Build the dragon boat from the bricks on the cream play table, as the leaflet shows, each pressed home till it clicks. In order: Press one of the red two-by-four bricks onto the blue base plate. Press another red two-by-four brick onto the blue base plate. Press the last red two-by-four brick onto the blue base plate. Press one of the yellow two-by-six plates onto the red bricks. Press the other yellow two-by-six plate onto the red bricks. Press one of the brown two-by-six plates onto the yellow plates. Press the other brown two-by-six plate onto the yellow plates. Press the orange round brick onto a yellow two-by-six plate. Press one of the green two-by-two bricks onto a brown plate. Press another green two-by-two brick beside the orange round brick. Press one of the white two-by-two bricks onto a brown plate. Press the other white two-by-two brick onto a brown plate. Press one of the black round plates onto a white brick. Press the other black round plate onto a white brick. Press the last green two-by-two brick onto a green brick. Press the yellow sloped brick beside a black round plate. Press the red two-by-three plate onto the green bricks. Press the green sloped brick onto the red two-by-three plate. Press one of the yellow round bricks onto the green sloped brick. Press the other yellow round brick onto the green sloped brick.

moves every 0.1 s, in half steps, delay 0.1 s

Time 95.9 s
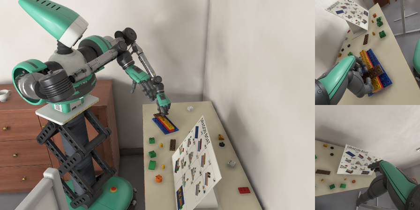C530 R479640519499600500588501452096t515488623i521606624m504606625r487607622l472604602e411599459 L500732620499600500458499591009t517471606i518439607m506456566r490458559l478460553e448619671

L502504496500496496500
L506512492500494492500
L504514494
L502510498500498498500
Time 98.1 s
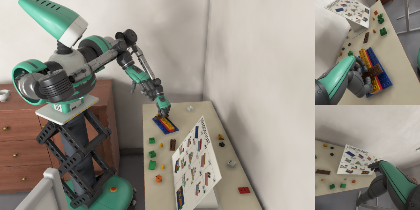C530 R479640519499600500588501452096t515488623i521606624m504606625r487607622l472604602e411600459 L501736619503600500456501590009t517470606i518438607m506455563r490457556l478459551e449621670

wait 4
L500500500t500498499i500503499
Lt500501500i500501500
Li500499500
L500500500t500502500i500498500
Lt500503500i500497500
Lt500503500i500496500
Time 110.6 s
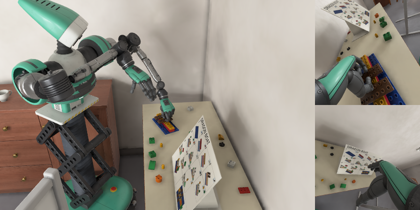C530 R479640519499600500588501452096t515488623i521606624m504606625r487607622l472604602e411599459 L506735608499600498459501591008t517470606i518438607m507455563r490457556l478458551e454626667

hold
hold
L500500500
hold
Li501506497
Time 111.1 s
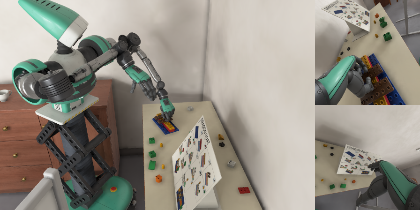C530 R479640519499600500588501452096t515488623i521606624m504606625r487607622l472604602e411599459 L506735608499600498459501591008t517470607i518438608m507455563r490457556l478458551e454626667

Lt500499498i501504498
Lm500501501r500500501l501501501
Lt500499499i500503499
Lt500499500i500501500m500500501l500500501
L500498500t500500501i500499500m500499499r500500499l500499499
Lt500501500i500498500
L500498500t500503500i500498500
L500492500t500503500i500496500m500500501l500500501
L500482500t499503500i499495500m500501505r500502503l500501501
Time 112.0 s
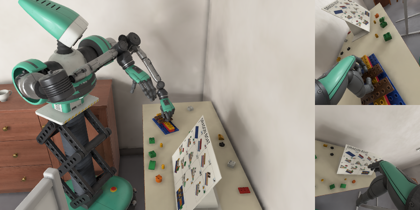C530 R479640519499600500588501452096t515488623i521606624m504606625r487607622l472604602e411599459 L506735608499600498459501591012t517472607i518436608m507455563r490457556l478458551e454626667

L500470498m500500506r500502506l501502505
L500462498t500501499m500500506r500501504l501503505
L500460500m500501505r500500503l501501505
L500462500m500501504r500500502l500500504
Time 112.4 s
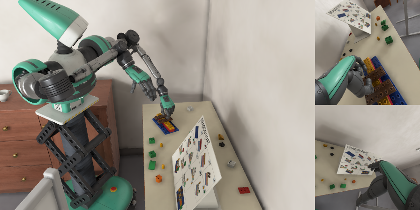C530 R479640519499600500588501452096t515488623i521606624m504606625r487607622l472604602e411599459 L506728607499600498459501591016t517474606i517432608m507455570r490459561l479461556e452622668

L500472500m500501503
L500482500r500500502
Lr500500502
Lr500500502
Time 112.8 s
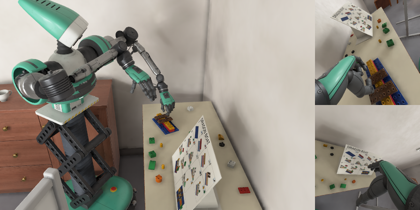C530 R479640519499600500588501452096t515488623i521606624m504606625r487607622l472604602e411599459 L506723608499600498459501591015t517474606i517432608m507456574r490459563l478460559e450618669

Lm500500501r500500502
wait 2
Lt500501502i500499502
Lt501506509i500491510m499499511
Lt500519517i501477517m498486535
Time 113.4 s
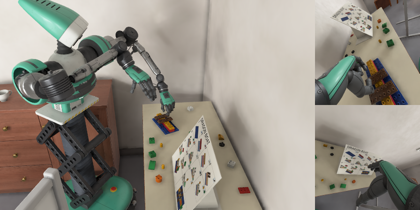C530 R479640519499600500588501452096t515488623i521606624m504606625r487607622l472604602e411599459 L506723608499600498459501591017t517475607i517431610m507457575r490459566l478460559e450618669

Lt499530515i504469513m499463546
Lt498530507i505477505m501443536
Lt498518500i506490500m502454515
Lt499508499i504496499m501473502
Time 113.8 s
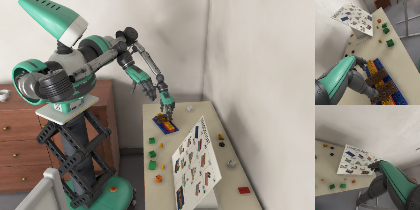C530 R479640519499600500588501452096t515488623i521606624m504606625r487607622l472604602e411599459 L506723608499600498459501591095t516510624i522397625m506404627r490459566l478460559e450618669

Li502497499m500490499
hold
L500500490t500494501i500506500m500506499
L498500476t500489502i500512501m500512500
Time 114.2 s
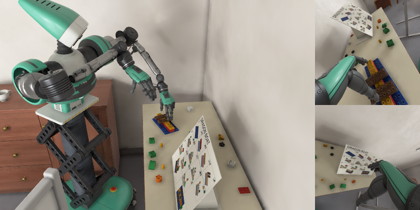C530 R479640519499600500588501452096t515488623i521606624m504606625r487607622l472604602e411599459 L506723607499600498459501591096t515512623i524395625m506394626r490459566l478460559e450618669

L496500456500498500500t500488501i500513500m500512500
L493502438t499488500i500511500m500512500
L489504418500496500500t499490500i500511500m500512500
L489502406500494500500t500489500i500510500m500512500
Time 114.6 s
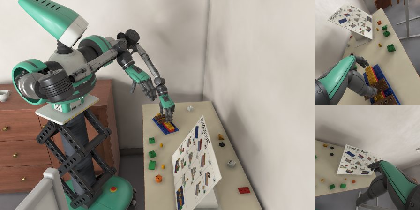C530 R479640519499600500588501452096t515488623i521606624m504606625r487607622l472604602e411599459 L505724597499600499458501591070t515496625i524412625m506410625r490459566l478460559e453621668

L489502398498494500500t500491500i500505500m500505500
L491502396500494500500t500497500i500503500m500504500
L491504398500494500500t500498500e532560462
L491504398500494498500i500502500
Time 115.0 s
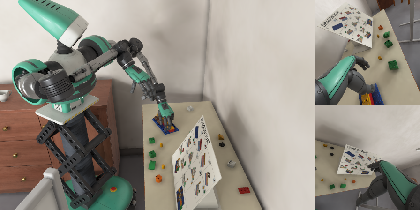C530 R479640519499600500588501452096t515488623i521606624m504606625r487607622l472604602e411599459 L503725574498600499454500589053t515488625i524420625m506419625r490459566l478460559e458633663

L491502398500494498500t500494499i500504499m500503499r500500498l501500499
L489504398500492500500t500500499i500501500m500501500r500501500l501501501
L491504398500494498500t500500499i500499500
L491504398500494498500t500502500m500499500l500500501
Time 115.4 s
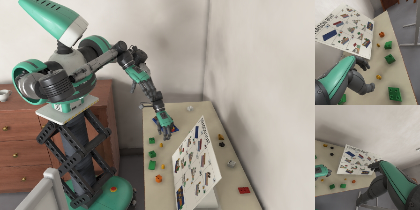C530 R479640519499600500588500452096t515488623i521606624m504606625r487607622l472604602e411599459 L501725552499600499450500586048t515485624i524422625m506421625r490460565l479461559e464648652

L489504400500494500500
L489502398500494500500
L489502398500494498500e515542412
L489504398500494498500
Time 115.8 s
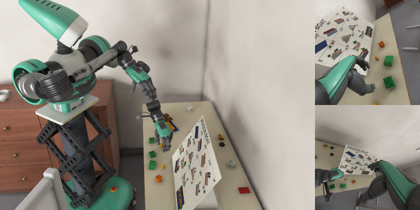C530 R479640519499600500588501452096t515488623i521606624m504606625r487607622l472604602e411599459 L499726529498600499446500584051t515486624i524421625m506421625r490460566l479461560e468661635

L491504398500494498500
L491504398500494498500
L489506402500494498500
L489506406500494500500
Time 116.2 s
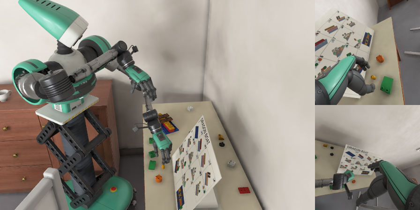C530 R479640519499600500588501452096t515488623i521606624m504606625r487607622l472604602e411599459 L497727507499600500442500581051t515486624i524421625m506421625r490460566l479461560e470668614

L491508416500496500500
L493508432500498498500
L496512454500498498500e492496452
L498516478
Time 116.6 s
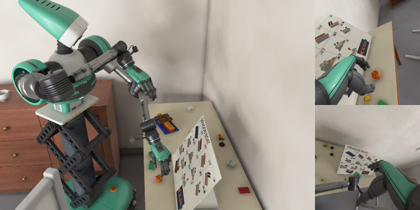C530 R479640519499600500588501452096t515488623i521606624m504606625r487607622l472604602e411599459 L496730489499600501440499580051t515486624i524421625m506421625r490460566l479461560e468670593

L500514494
L498508498
L500502500
hold
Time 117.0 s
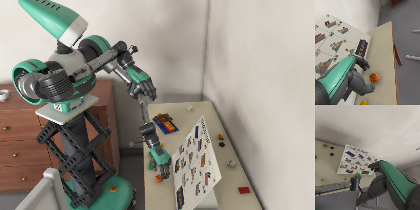C530 R479640519499600500588501452096t515488623i521606624m504606625r487607622l472604602e411599459 L496732488499600500439499580051t515486624i524421625m506421625r490460566l479461560e467670591

hold
hold
L498514502t500498500
L496526500500502500500t501491500i500504500m500504500r500499499l500500499
L494528500t500498500i500502500m500502500r500499500l500501500
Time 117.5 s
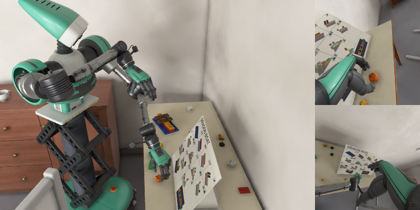C530 R479640519499600500588501452096t515488623i521606624m504606625r487607622l472604602e411599459 L495734488499600501439499580049t515485624i524421625m506421625r490460566l479461560e467670591

L498524500t500493500i500504500m500503500l500500499
L500516500t499502500i500501500m500501500l500500501
L500506500t500502500
Li500499500
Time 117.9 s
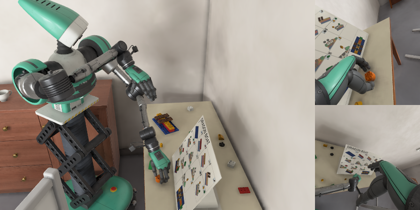C530 R479640519499600500588501452096t515488623i521606624m504606625r487607622l472604602e411599459 L495738488499600500440499580042t515482624i524424625m506424625r490459566l479461560e465672590

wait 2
Lt500494500i500506500m500505500l500500499
L498500498t500489500i500511500m500511500
Lt500489500i500512500m500511500
L498496500t500498500i500502500m500501500
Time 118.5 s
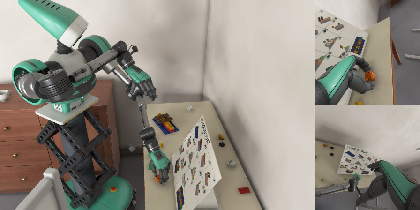C530 R479640519499600500588501452096t515488623i521606624m504606625r487607622l472604602e411599459 L495738488499600500440499580029t515476624i524432625m506432625r490459566l478461559e465672590

L500484506t501485496i499506498m500506497r500500499l501500499
L502472512500496500500t503469488i498513495m500513494r500500497l501500497
L498468534500488500500t504461482i497519493m499519492
L495470560500478500500t504463483m499519492r500500497l501500497
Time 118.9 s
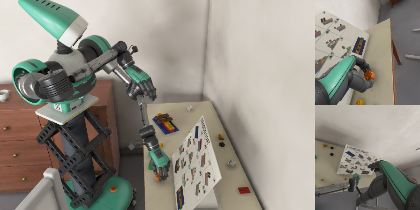C530 R479640519499600500588501452096t515488623i521606624m504606625r487607622l472604602e411599459 L495734490499600500438500579024t515472623i524434625m506432625r490459564l479461557e466672595

L493476580500472500500t504463483i497521493m499521491r499500497e505508574
L493482592500468500500l500500498e499506578
L491488598502464502500r500500497l500500498e493506578
L491490598502464502500t504464484i498519493m501519492l500499498
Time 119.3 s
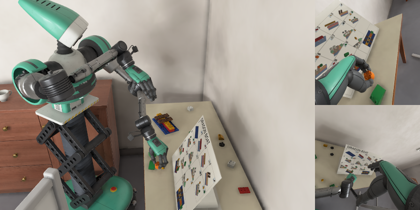C530 R479640519499600500588501452096t515488623i521606624m504606625r487607622l472604602e411599459 L493730505500600499425500566023t515471624i523434625m504433624r490460561l479461555e466673607

L493492598502464500500t503466485m501518492r500499497l500499498
L497492600502464500500t503467486i498518494m501517493l500499498
L501492600502464500500t503468487i498517494
L505492600502464500500t503469487i498516494r500499499l500499499
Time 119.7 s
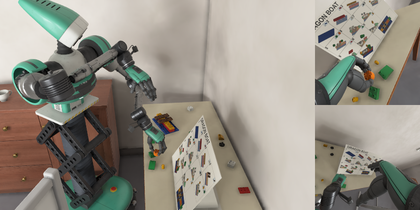C530 R479640519499600500588501452096t515488623i521606624m504606625r487607622l472604602e411599459 L492727530500600500408500540023t515472624i524435625m506433625r490459557l479460552e461673628

L511494598502466500500t502470488i498516495m499516494e491476566
L515494598500466502500i497515495r500499499l500499499e493468564
L521492598500464502500t503471489r499499499e491468560
L523492598502464500500e490466554
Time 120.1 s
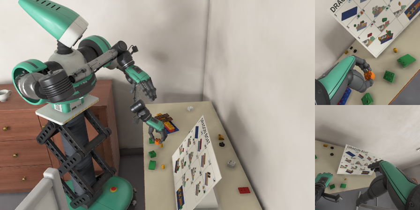C530 R479640519499600500588501452096t515488623i521606624m504606625r487607622l472604602e411599459 L494726548500600499402500518023t515472624i524435625m506433625r490458557l478459551e459668639

L527492596502464500500e492462550
L531492594502464500500
L535494592502464500500t502472489i498514495m500515494
L535494592502466500500
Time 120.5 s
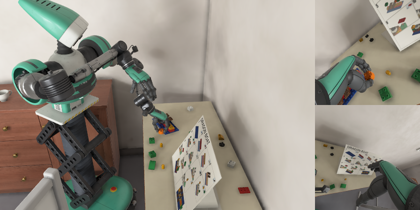C530 R479640519499600500588501452096t515488623i521606624m504606625r487607622l472604602e411599459 L499724569499600500400499490023t515472624i523434625m506433625r489457556l478458551e457660650

L535496588500466500500
L533498582500468500500
L527502568502474500500
L520508554502482500500
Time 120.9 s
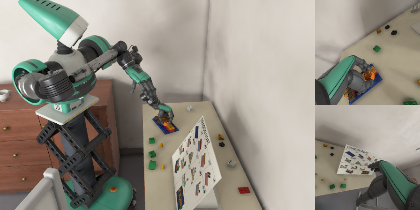C530 R479640519499600500588501452096t515488623i521606624m504606625r487607622l472604602e411599459 L507724589500600499406499465023t515472624i523434625m506433625r489457556l478458551e456651658

L512514532502490500500
L504518512
L500512502
L500504500
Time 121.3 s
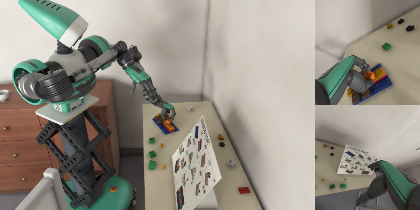C530 R479640519499600500588501452096t515488623i521606624m504606625r487607622l472604602e411599459 L509727596499600500410500457023t515472624i523434625m506433625r489457556l478458551e455649660

hold
hold
hold
L502506500
L504514502498502498500
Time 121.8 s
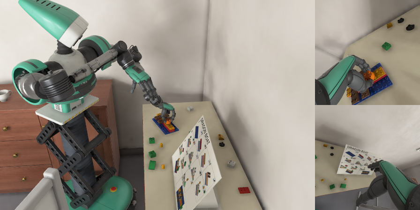C530 R479640519499600500588501452096t515488623i521606624m504606625r487607622l472604602e411599459 L509727596500600500410500457023t515472624i523434625m506433625r489457556l478458551e455649660

L504514502
L502510500
hold
hold
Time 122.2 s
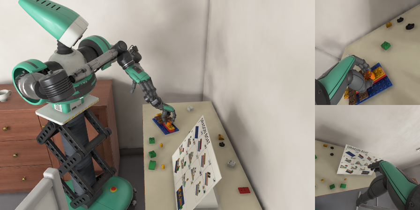C530 R479640519499600500588501452096t515488623i521606624m504606625r487607622l472604602e411599459 L510730597500600500409500458023t515472624i523435625m506433625r489457556l478458551e455650659

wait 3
L498508500
L498514500
L498518500t503471489m499516494
L498522502t503469488i498515495m499517493
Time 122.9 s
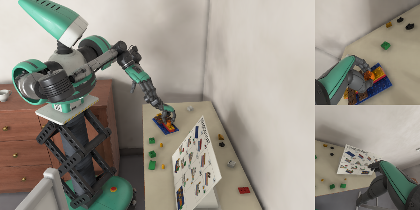C530 R479640519500600500588500452096t515488623i521606624m504606625r487607622l472604602e411599459 L510731597501600500409501458023t515472624i523435625m506433625r489457556l478458551e454651659

L498518502t504468487
Lt504467487i498515495
L498512502t505466486i498516495
L498508502
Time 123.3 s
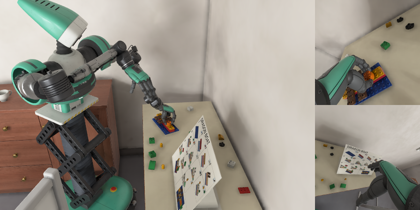C530 R479640519500600500588500452096t515488623i521606624m504606625r487607622l472604602e411599459 L510731596501600500409501458023t514472624i523435625m505433624r489457556l478458551e454651659

L498504502
L498500500
hold
Lt504468486m501516493
hold
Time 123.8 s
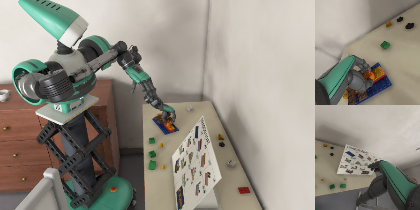C530 R479640519499600500588501452096t515488623i521606624m504606625r487607622l472604602e411600459 L510731597500600500409500458023t515472624i524435625m505433625r489457556l478458551e454651659

Lt504469488i498516495m500516494
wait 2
L500500500t502477492i498512496m500512495
Lt501492498i499504499m500504499
Lt500501500i500499500m500499500
L500496500t500501500i500499500m500499500
L500484500t500501500i500498500m500498500
L500468500500502500500t500501500i500498500m500498500
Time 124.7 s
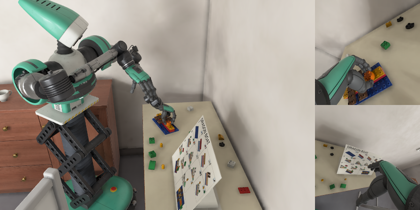C530 R479640519499600500588501452096t515488623i521606624m504606625r487607622l472604602e411599459 L510731597500600500409500458027t515474624i524433625m506431625r489457556l478458551e454651659

L494448494500506500500t500506500i500495500m500495500r500501501l500501501e510464508
L486436482500508500500t500511500i500490500m500490500r501503503
L472436460500512502500i499490500r500502506l501502505
L453448440500516502500r500501505l501501504
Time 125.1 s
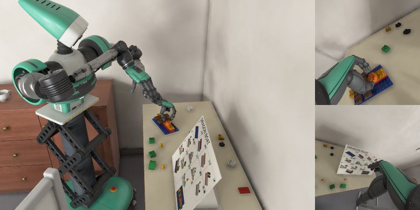C530 R479640519499600500588501452096t515488623i521606624m504606625r487607622l472604602e411599459 L509721595501600500408500461039t515480624i524427625m506425625r490459557l478459551e456644661

L443466429500518500500
L439486423500520500500r500500502l500500502
L437506421500520502500r500500502
L439524425500518502500r500500502l500500502e502566452
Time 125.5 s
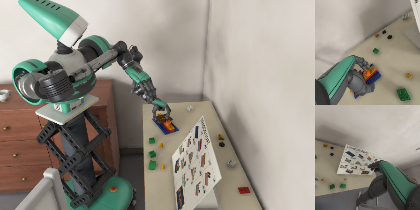C530 R479640519499600500588501452096t515488623i521606624m504606625r487607622l472604602e411599459 L496713578500600500403500476050t515486624i523421625m506420625r490460563l478460556e457655655

L449544436500516500500r500500502
L462558450500516500500r500500502l501500502
L474562470500514500500
L486556486500510500500
